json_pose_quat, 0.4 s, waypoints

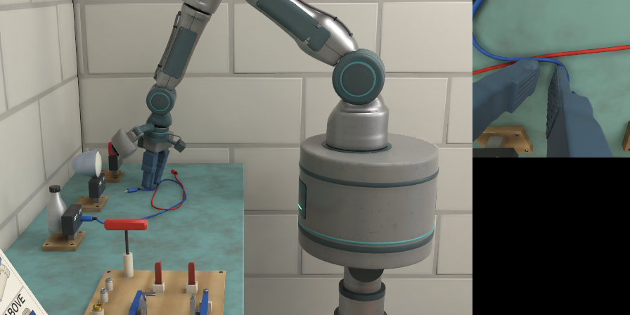R 585 -95 18, 19 -8 -98, 37 93 0, 14. Base. Camera 199 1621 552, 8 -96 -26, -100 -8 0
{"arm": {"position": [0.585, -0.095, 0.018], "rotation": [0.103, 0.189, 0.976, -0.021], "gripper": 0.014}, "base": [0.000, 0.000, 0.000]}

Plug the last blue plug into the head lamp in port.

{"arm": {"position": [0.576, -0.082, 0.033], "rotation": [0.076, 0.165, 0.983, -0.014]}}
